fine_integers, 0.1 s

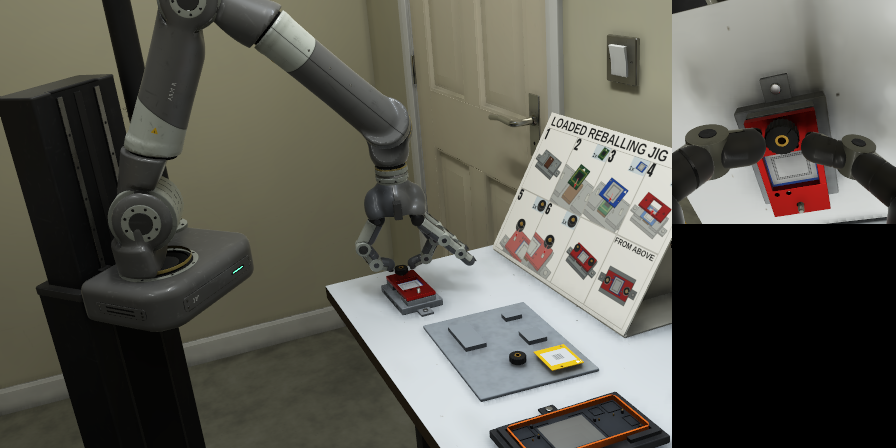R 439 244 48, 1 0 -100, 86 52 0, 24, tips 0 -25 158, 30 122 159, 0 22 161, -30 124 157. Base. Camera 1036 -916 644, -50 79 -35, 86 49 -13
43926,24384,4754,15417,27319,36,2355,0,-2475,15801,3034,12230,15920,0,2210,16051,-3034,12443,15720,0,0,0

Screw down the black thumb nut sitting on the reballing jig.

43878,24404,4751,9151,30012,46,2336,0,-2541,15800,3034,12489,15669,0,2232,16046,-3034,12373,15736,-4,1,0
